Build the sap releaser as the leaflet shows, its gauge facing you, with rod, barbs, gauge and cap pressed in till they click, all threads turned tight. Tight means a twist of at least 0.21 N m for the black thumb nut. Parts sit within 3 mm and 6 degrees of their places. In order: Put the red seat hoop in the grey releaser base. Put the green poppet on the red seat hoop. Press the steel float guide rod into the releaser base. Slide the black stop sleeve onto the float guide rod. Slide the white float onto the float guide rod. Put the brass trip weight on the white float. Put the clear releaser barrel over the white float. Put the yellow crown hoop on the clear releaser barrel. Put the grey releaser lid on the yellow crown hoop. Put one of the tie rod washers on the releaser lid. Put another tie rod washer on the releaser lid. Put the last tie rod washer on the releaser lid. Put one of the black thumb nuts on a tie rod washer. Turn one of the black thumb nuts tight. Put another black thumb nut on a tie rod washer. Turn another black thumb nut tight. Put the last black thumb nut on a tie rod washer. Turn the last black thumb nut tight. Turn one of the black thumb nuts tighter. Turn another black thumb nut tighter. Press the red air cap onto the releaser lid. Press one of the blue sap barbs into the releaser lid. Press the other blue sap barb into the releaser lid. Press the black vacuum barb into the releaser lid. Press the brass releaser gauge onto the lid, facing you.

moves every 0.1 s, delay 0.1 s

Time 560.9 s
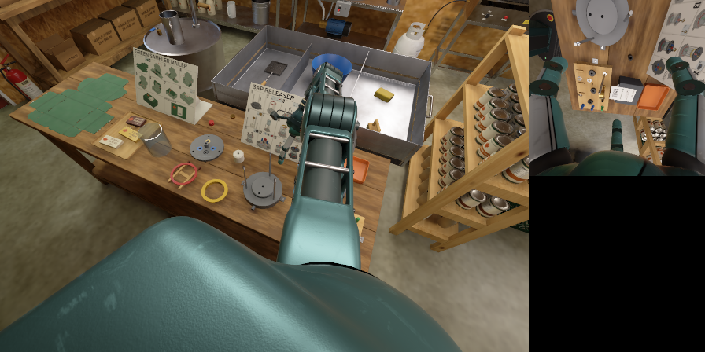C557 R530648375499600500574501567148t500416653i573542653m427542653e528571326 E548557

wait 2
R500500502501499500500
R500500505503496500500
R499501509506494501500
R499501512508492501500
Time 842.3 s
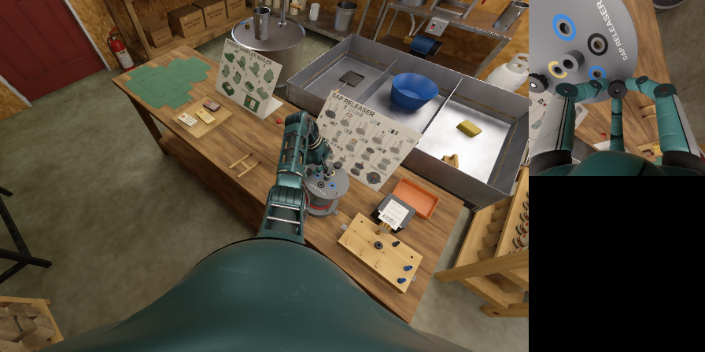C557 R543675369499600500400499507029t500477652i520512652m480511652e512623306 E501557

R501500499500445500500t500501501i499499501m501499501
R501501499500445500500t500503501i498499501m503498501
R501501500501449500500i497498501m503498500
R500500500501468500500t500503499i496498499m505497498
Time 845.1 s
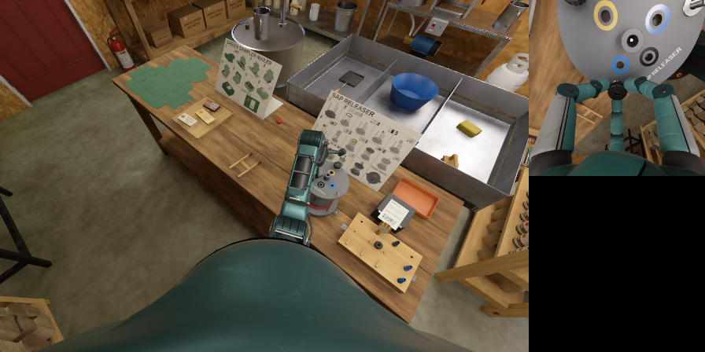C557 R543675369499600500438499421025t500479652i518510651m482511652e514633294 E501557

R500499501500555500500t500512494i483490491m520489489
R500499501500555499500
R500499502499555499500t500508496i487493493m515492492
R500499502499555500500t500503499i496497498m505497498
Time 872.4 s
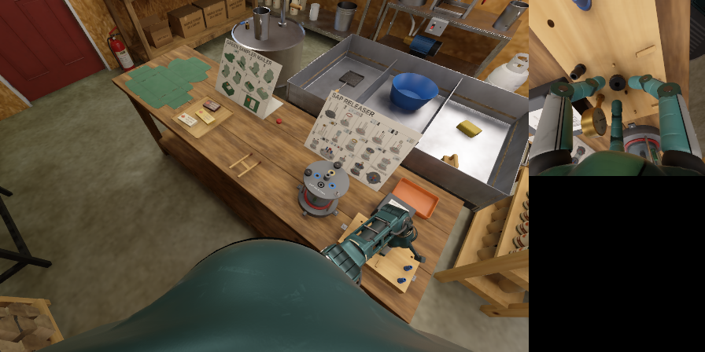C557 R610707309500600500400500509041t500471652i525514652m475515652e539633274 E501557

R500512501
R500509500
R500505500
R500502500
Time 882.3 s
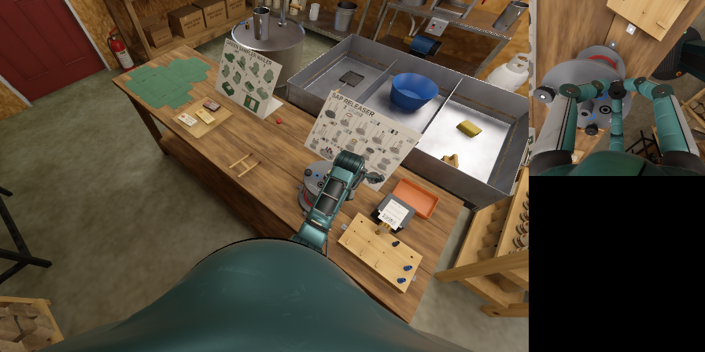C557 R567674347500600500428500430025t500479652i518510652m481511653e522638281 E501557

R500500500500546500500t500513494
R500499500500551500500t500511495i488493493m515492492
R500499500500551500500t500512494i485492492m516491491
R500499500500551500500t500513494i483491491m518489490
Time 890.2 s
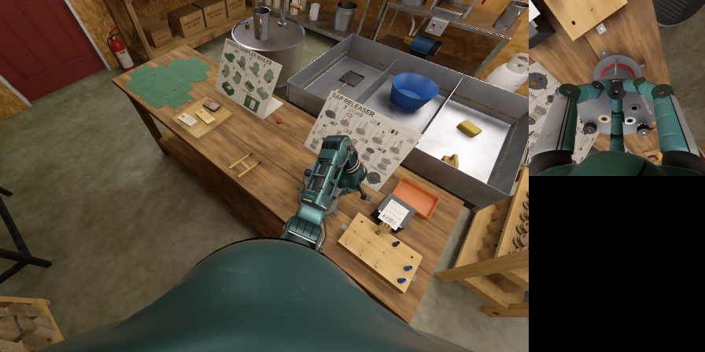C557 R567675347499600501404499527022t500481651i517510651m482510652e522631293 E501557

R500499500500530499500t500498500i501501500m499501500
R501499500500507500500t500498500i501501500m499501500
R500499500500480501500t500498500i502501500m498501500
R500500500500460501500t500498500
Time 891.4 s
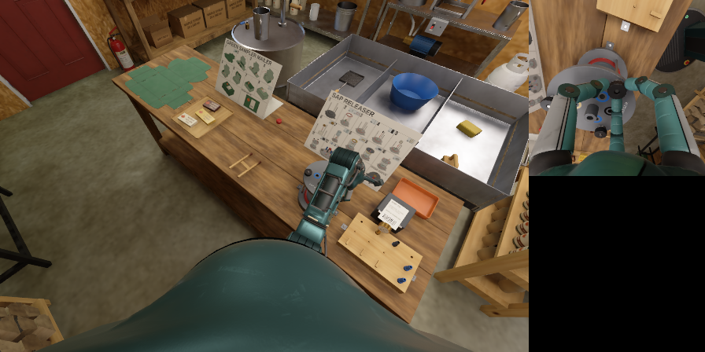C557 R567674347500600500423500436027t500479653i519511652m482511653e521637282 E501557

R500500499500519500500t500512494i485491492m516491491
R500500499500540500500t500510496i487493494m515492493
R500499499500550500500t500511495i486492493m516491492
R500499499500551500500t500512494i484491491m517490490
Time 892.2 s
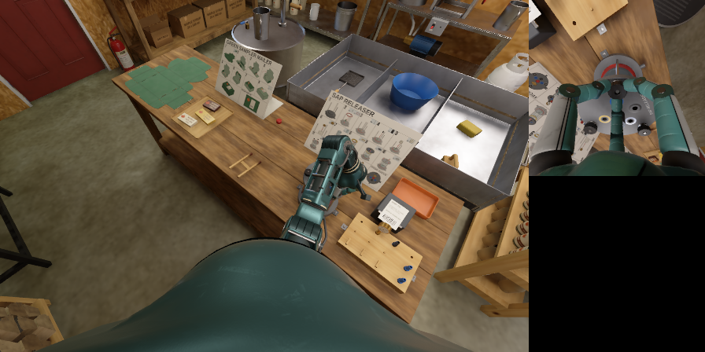C557 R567675347500600500404500527022t500481651i517510651m483510652e522631293 E501557

R500498500500529500500t500499500i501501500m499501500
R500499500499507500500t500498500i501501500m499501500
R499500500500481500500t500498500i501501500m498501500
R499500500500460500500t500498500i502501500
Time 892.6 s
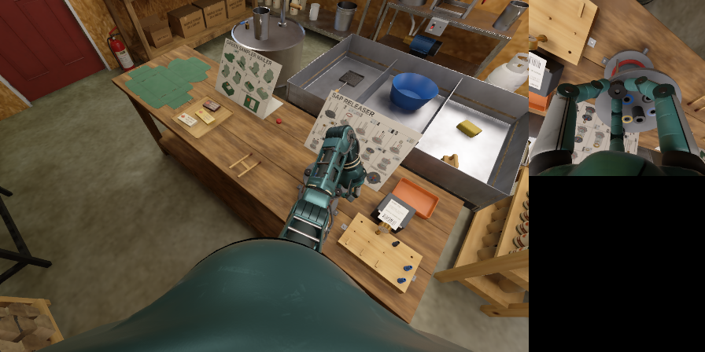C557 R567675347500600500424500565027t500479652i519511652m481511652e525625299 E501557

R499500499500451500500
R500500500500449500500t500498500m498501500
R501500500500449500500i501501500
R501500499500449500500t500501501i499499501m502499501
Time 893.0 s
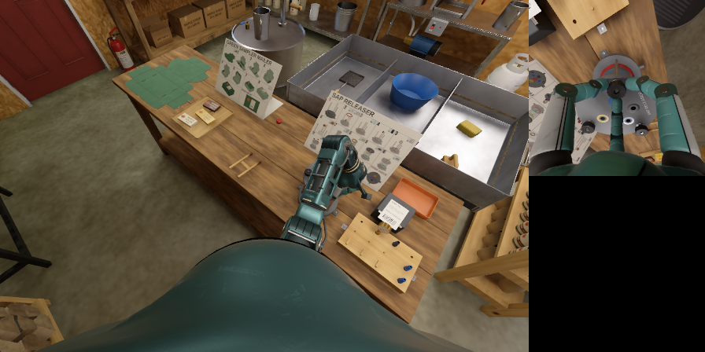C557 R567674347500600500400500505031t500477652i521512652m480512652e522633291 E501557

R500500499500449500500t500503501i497498501m504498501
R500500500501453500500t500504500i496498500m504498500
R501500500501471500500t500502499i496498498m504498498
R501500499500493500500t500507497i490494495m510494495
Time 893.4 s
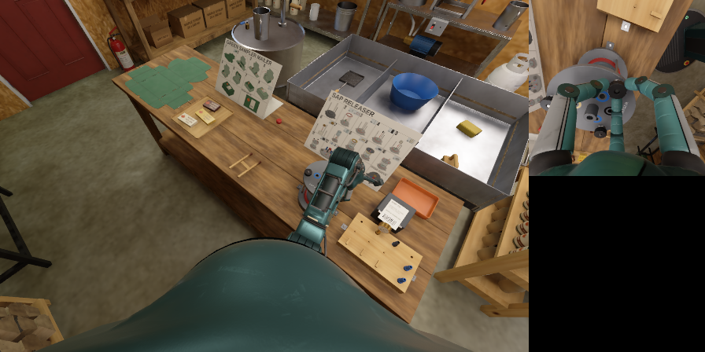C557 R567674347500600500423500436027t500478652i519511653m482511653e521637282 E501557

R500500499500519500500t500513494i484491491m517490490
R500500500500540500500t500516493i481489490m521488488
R499499500500549500500t500510496i488493494m515491492
R499499500500551500500t500511495i486492493m517490491
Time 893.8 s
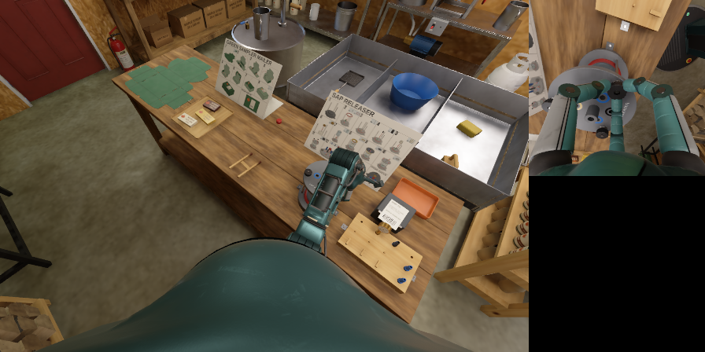C557 R567675347500600500412500453022t500481651i516509651m483510652e521637284 E501557

R500499500500552500500t500512495i484491492m519489490
R500499501500551499500t500510495i487493493m515491492
R500499501499551499500t500503499i496498498m505497498
R500499501499547500500t500499500i501500500m499500500
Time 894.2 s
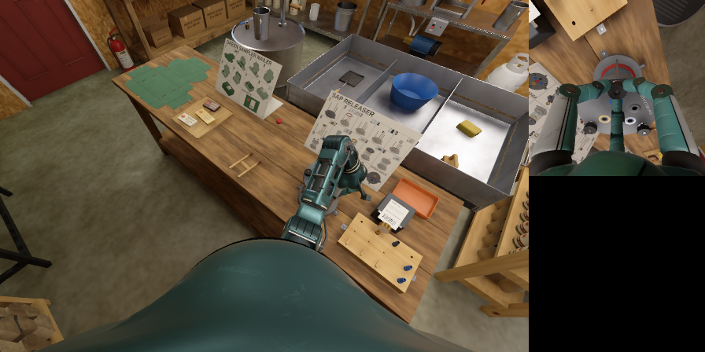C557 R567675347500600501404499527022t500481651i517510652m483510652e522631293 E501557

R500499501499530500500t500499500m499501500
R500499501500508500500t500498500i501501500m498501500
R500500501500481501500t500498500i501501500m498501500
R499501500500459501500t500498500m498501500
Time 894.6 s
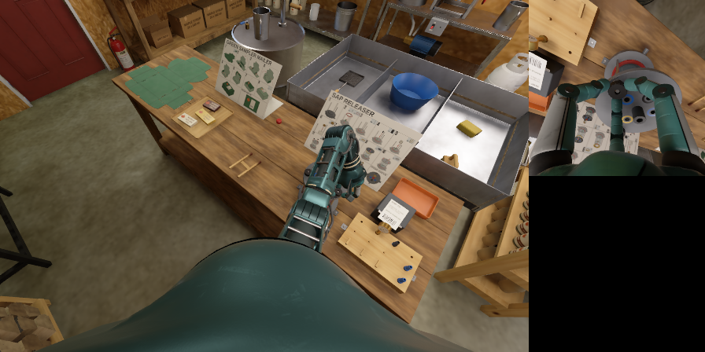C557 R567674347500600500424500566027t500479652i519511652m481511652e525625299 E501557

R499501499500451500500i501500499
R499500499500450500500
R500500499500449500500t500499500i502501500m498501500
R501500499500449500500t500502501i499500501m502499500
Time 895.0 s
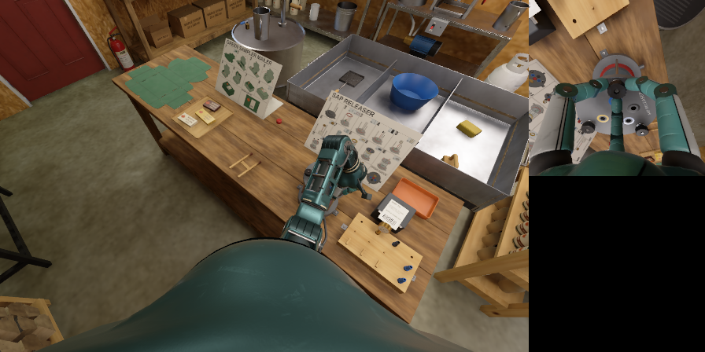C557 R567675347499600500400499505030t500477652i520512651m480512652e522633291 E501557

R501500499500449500500t500504501i498499501m504498500
R500500500501453500500t500504500i497498500
R500500500501471500500m503498499
R500501499500489500500t500507496i491495495m509495495
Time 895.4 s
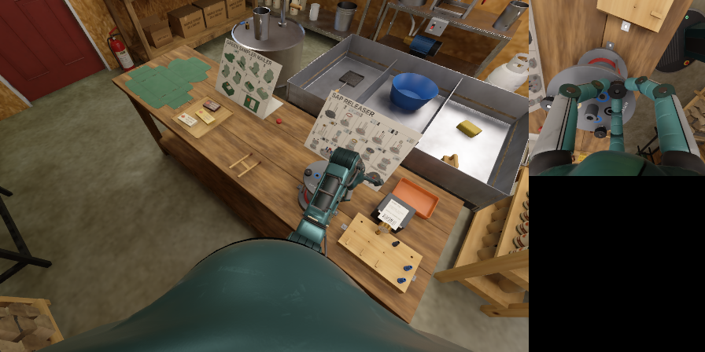C557 R567674347500600500423500436026t500479653i519511652m482511653e521637282 E501557

Rt500513494i484491492m516491492
R500500500t500513494i485491492m516491491
Ri485491492m516491491
hold
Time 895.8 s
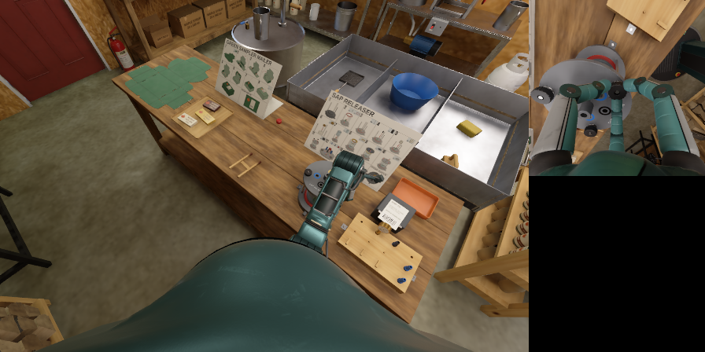C557 R567675347500600500430500429022t500481652i517510651m483510652e522638281 E501557

Rm516490491
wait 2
R499498499
hold
Rt500513494i484491492m517490490
Rt500514493i483490491m518489489
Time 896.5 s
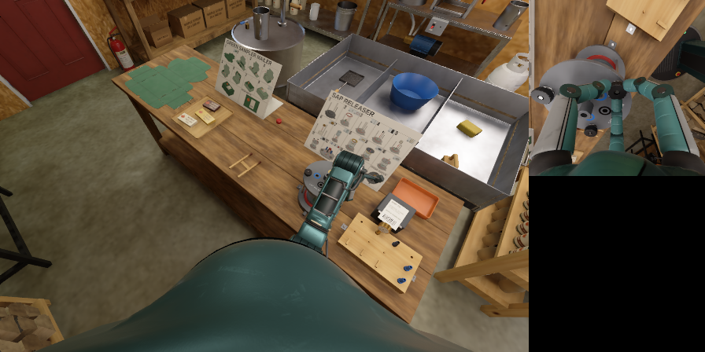C557 R567675346500600500430500429022t500481652i517510651m483510652e521638281 E501557

hold
R499499500500512500500m519489489
R499499500500532500500
R499499500500545500500
R499499500500550500500
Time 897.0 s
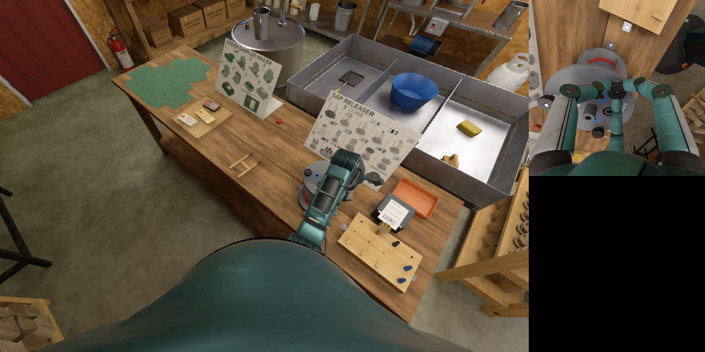C557 R567675347499600500416499446022t500481652i517510651m483510652e521637283 E501557

R499498500500552499500
R499498500500552499500
R499498500500551499500t500507497i491495496m510494495
R500498501499551500500t500499500i499500500m501500500
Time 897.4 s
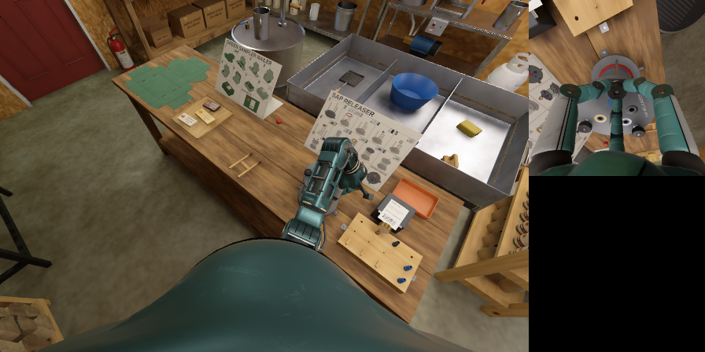C557 R567675346499600500402499517022t500481652i517510651m483510652e522632291 E501557

R500498501499540500500i501500500m499500500
R500498500499520500500t500499500i501501500m499501500
R500499500500494500500t500499499i501501499m498501499
R500500500500469500500t500498499i501501499m498501499
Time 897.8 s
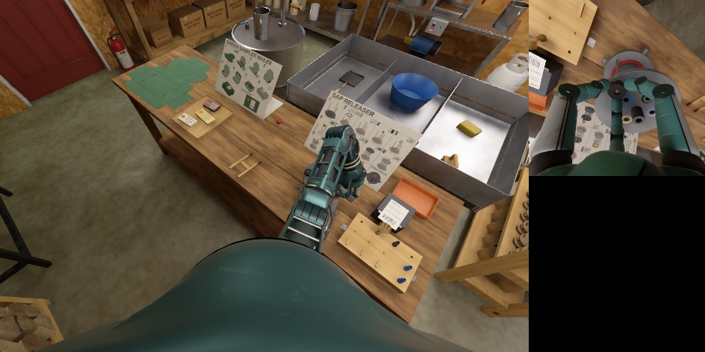C557 R567674347500600500425500566026t500479652i519511652m481511652e525625299 E501557

R499500500500454500500t500498500i501501499m498501500
R499500499500450500500
R500500499500449500500t500498501i501501501m499501501
R501501499500449500500i501501501
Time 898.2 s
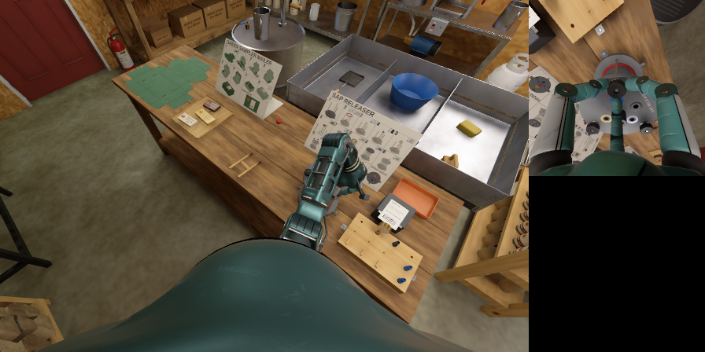C557 R567674347499600500401499514030t500477652i520512651m480512652e522632292 E501557

R501501499500450500500t500504500i498499501m503498500
R500500499500450500500t500504500m504498500
R500500499501461500500t500504500i496498500m504498500
R500500499501481500500t500502499i497498499m503498499
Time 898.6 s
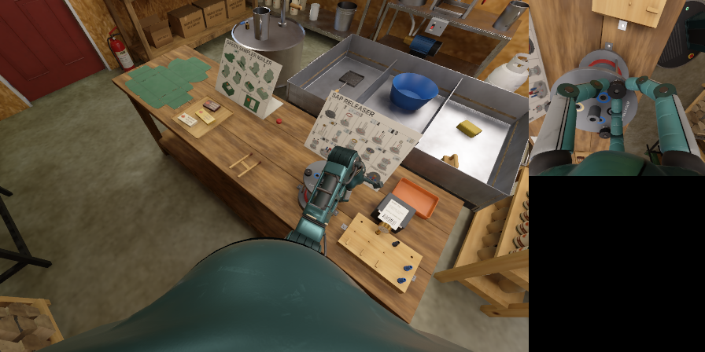C557 R567674347500600499419499442028t500479652i520511652m481511652e521637283 E501557

R500500500500506500500t500508497i490494495m510494495
R500500500500531500500t500513494i484491491m516491491
R500500500500546500500m516491491
R500500500500551500500t500513494m516490491
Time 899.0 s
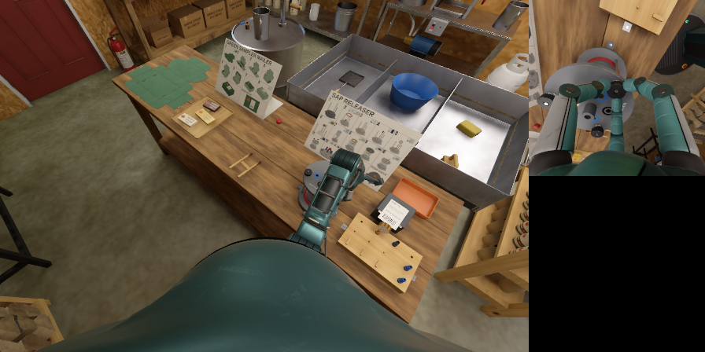C557 R567674347500600500416500445023t500480652i517510651m483510652e521637283 E501557

R500499500500551500500t500514493i484491491m517490490
R500499500500551500500
R500499501499551500500t500507497i492495496m509495496
R501499501499551500500t500500501i500500501m500500501
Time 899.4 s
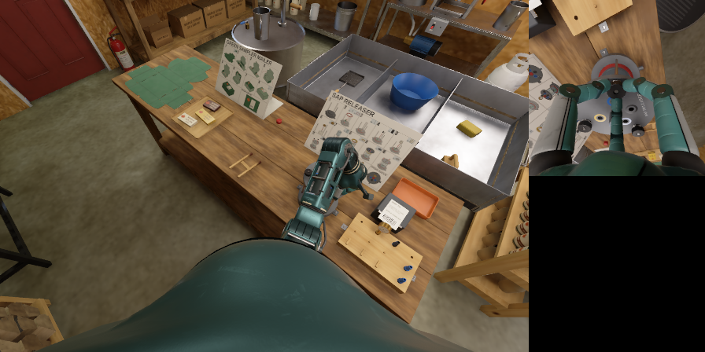C557 R567675346499600501402499518022t500481652i516509651m483510651e522632291 E501557

R501499500500539499500t500499500i501500500m499500500
R501499500500519499500t500499500i501501500m499501500
R501500500500494500500t500498499i501501499m499501499
R500500500500469501500t500498499i502501499m498501499
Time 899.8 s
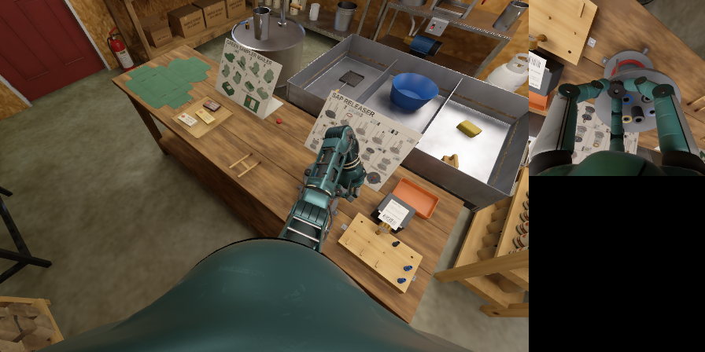C557 R567674347500600500425500567026t500479652i519511652m481511652e525625299 E501557

R499500499500454501500t500498500
R499500499500449500500
R500500500500449500500t500498501i501500501m499501501
R500500500500449500500i501501501m499501501
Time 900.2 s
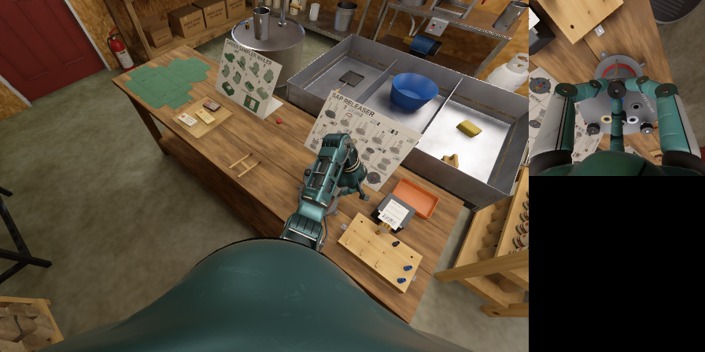C557 R567674347499600500401499514030t500477652i520512651m480512651e522632292 E501557

R501500499500449500500t500504500i498499501m502499501
R500501499500449500500m503498500
R501500499501461500500t500504500i497498500m504498500
R500500499501481500500t500501499i499499499m502499499
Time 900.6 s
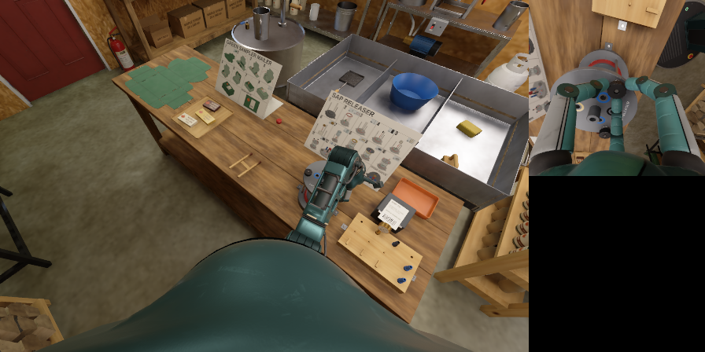C557 R567674347500600499419499442028t500478652i520511652m480511652e521637283 E501557

R500500500500506500500t500506497i492495496m509495496
R500500500500531500500t500512494i486492492m516491491
R500500500500546500500t500510495i489493494m513492493
R500499500500551500500t500510496m513492493
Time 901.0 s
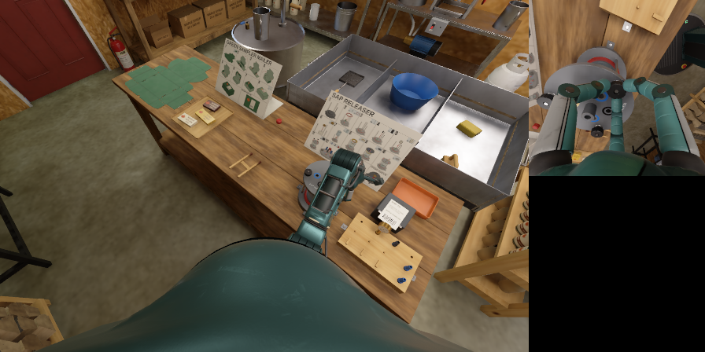C557 R567675347499600500417499445023t500480651i517510651m482510652e521637283 E501557

R500499500500551499500t500511495i487492493m515491492
R500499500500551499500t500513494i485491492m517490491
R500499500500551500500t500507497i492496496m509495496
R500499500500551500500t500499500i501500500m500500501
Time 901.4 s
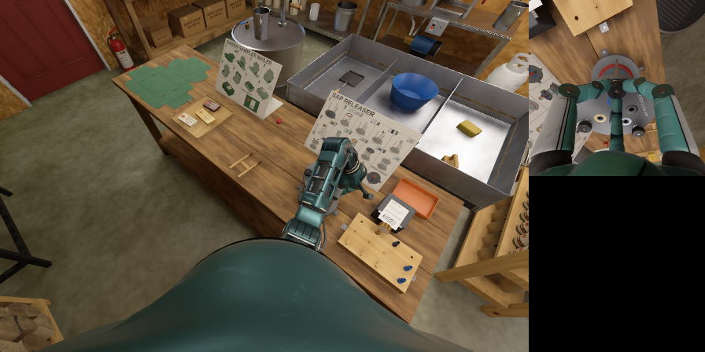C557 R567675346500600500402500517022t500481651i516509650m482510651e522632292 E501557

R501498500499539499500m499501500
R501499500499519500500t500498500i501501500m499501500
R500500500500494500500t500498500i501501500m499501499
R499500500500469501500
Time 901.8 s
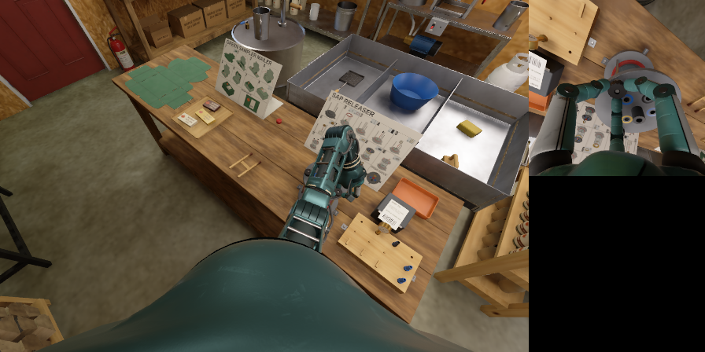C557 R567675346500600500425500566027t500479651i519511651m481511652e525625299 E501557

R499500500500454501500
R500500500500449500500
R500501499500449500500
R500501499500449500500
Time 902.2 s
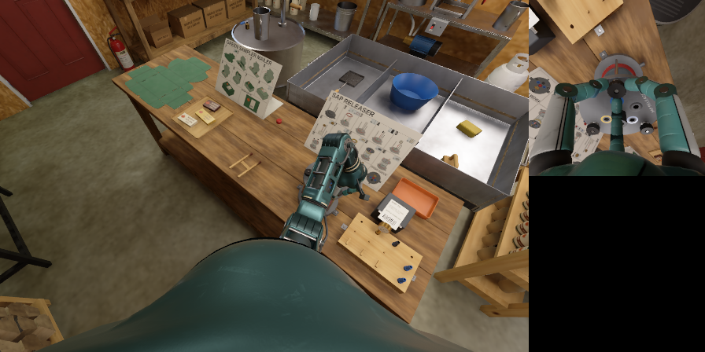C557 R567674347499600500401499514029t500477652i519511651m480512651e522632292 E501557

R501500499501450500500t500503501i498499501m502499501
R500500500501450500500
R500500500501461500500t500503501i498499501m503498501
R500500500501480500500t500503498i497498498m503498498
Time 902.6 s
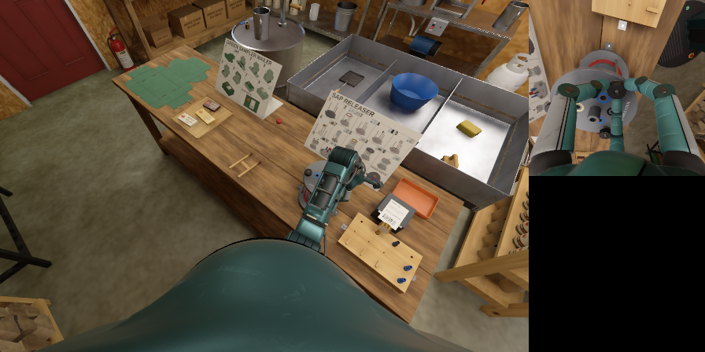C557 R567675347500600499418499442027t500478653i519511652m481511652e521637283 E501557

R500500499500506500500t500509495i490494494m510494494
R500500499500531500500t500512494i486492492m514492492
R500500500500546500500t500512494m515491492
R499499500500551500500t500513494i485491492m517490491
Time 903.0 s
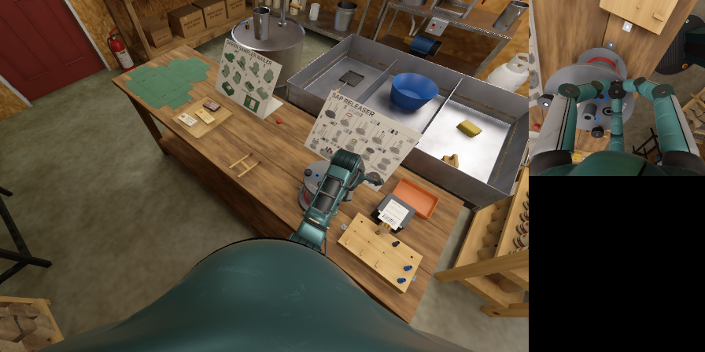C557 R567675346499600500416500445023t500480652i517510651m483510651e521637282 E501557

R499499500500551500500t500514493i484491491m517490490
R500499500499551499500
R500499500499551499500t500507497i492495496m509495496
R499499500500551500500t500499500i500500501m501500500
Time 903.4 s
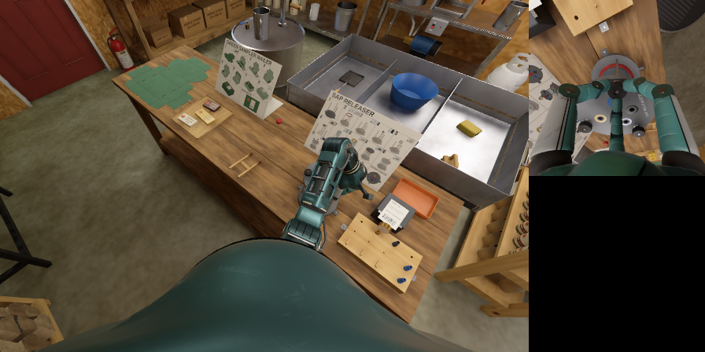C557 R567675347499600500402499518022t500481651i517510651m483510651e522632292 E501557

R500498500500539500500t500499500i501500500m499500500
R500499500499519500500t500499500i501501500m499501500
Rt500498499i502501499m499501499
Rt500498500
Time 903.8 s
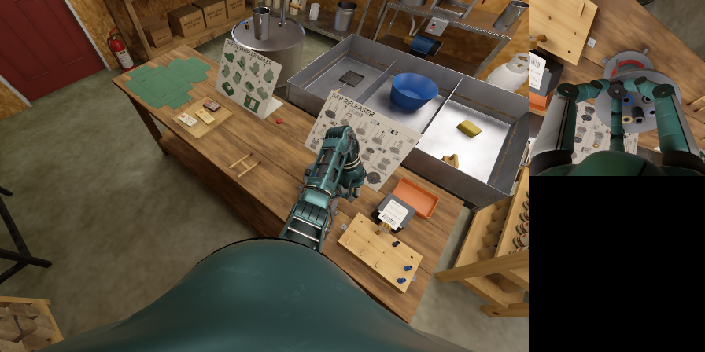C557 R567675346500600500425500566026t500479652i518511652m481511652e525625299 E501557

Rt500499500
R500500500500500500500
Rt500499501i501501501m498501501
R500500500500489500500t500498501i502501501
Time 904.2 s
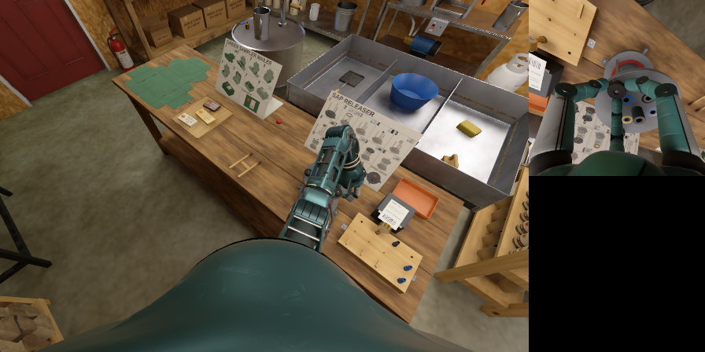C557 R567675347500600500425500567029t500477651i520511651m481511651e526625300 E501557

R500500500500468500500i502501501m498501501
R500500500500454500500m498501501
R499500499500450500500t500499500i501501501
R500500499500449500500
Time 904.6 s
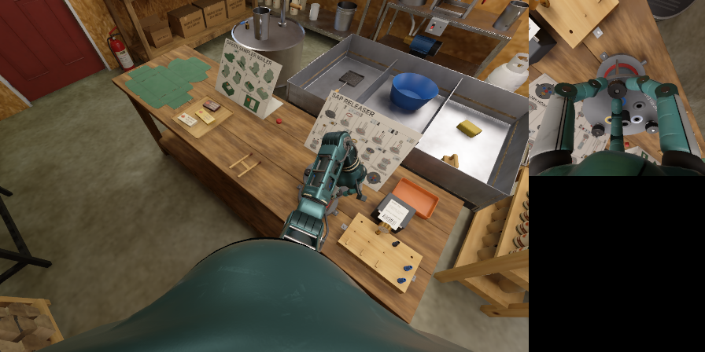C557 R567675347500600499403500523033t500475652i521512652m478513652e523630294 E501557

R500500499500449500500
R501500499500450501500t500505500i496498500m504498500
R501500500500450501500
R501500500501461500500t500505500i496497500m505497500
